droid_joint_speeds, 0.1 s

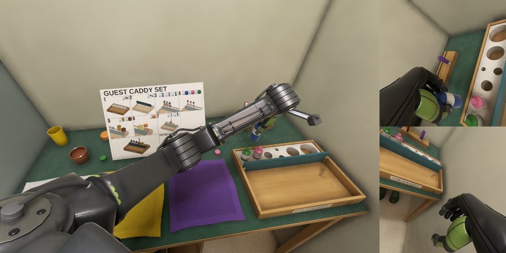R joints 2 54 24 126 64 -94 5, 386 -382 195, -1 -2 -100, 97 24 -1, 42, tips 15 18 124, 21 75 125, 4 75 125, -12 76 122, -28 78 109. L joints 63 -1 -44 67 10 -94 34, 636 46 173, -2 20 -98, -100 -2 1, 25, tips 15 -26 124, 21 -65 126, 3 -66 126, -12 -60 122, -28 -61 109. Torso joints 434. Base. Head 30 42. Camera 95 39 609, 64 37 -67, 50 -87 0

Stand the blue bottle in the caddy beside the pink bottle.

[0.01, 0.00, 0.00, 0.00, 0.01, -0.01, 0.00, 0.56, 0.000, 0.000, 0.000, 0.000, 0.000, 0.000, 0.000, 0.000, 0.000, 0.000, 0.000, 0.000, 0.000, 0.000, 0.000, 0.39, -0.26, -0.52, -0.62, 0.45, 0.38, 0.19, 0.89, 0.000, 0.000, 0.000, 0.000, 0.000, 0.000, 0.000, 0.000, 0.000, 0.000, 0.000, 0.000, 0.000, 0.000, 0.000, -0.002, 0.000, 0.000, 0.00, 0.00, 0.00]
